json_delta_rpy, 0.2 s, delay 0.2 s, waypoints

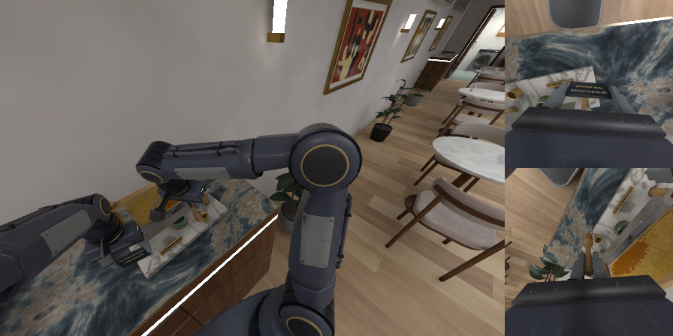R 426 -63 253, 20 -17 -97, 63 78 0, 14. L 422 152 152, 0 0 -100, 0 100 0, 79. Base. Camera 45 -44 687, 65 -40 -65, -53 -85 0

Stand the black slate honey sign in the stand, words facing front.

{"right": {"position": {"x": 6.8, "y": -8.0, "z": -6.8}, "rotation": {"roll": 0.0, "pitch": 0.1, "yaw": 5.0}, "grip": 0.00}, "left": {"position": {"x": 2.9, "y": -10.1, "z": -1.8}, "rotation": {"roll": 0.0, "pitch": 0.1, "yaw": 0.2}, "grip": 0.63}, "base": {"forward": 0.3, "left": -0.4, "turn_left": 0.0}}
